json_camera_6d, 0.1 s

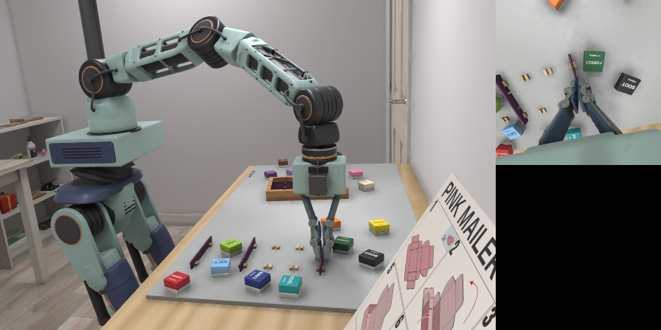R 145 165 823, 7 97 24, 97 -1 -25, 2. Base. Camera 401, -8 -97 -24
{"arm": {"position": [0.145, 0.165, 0.823], "rotation": [0.241, -0.251, 0.937, 0.968, -0.009, -0.251], "gripper": 0.002}, "base": [0.000, 0.000, 0.000]}

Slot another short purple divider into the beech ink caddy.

{"arm": {"position": [0.144, 0.161, 0.823], "rotation": [0.241, -0.251, 0.938, 0.968, -0.011, -0.251], "gripper": 0.000}, "base": [0.000, 0.000, 0.000]}
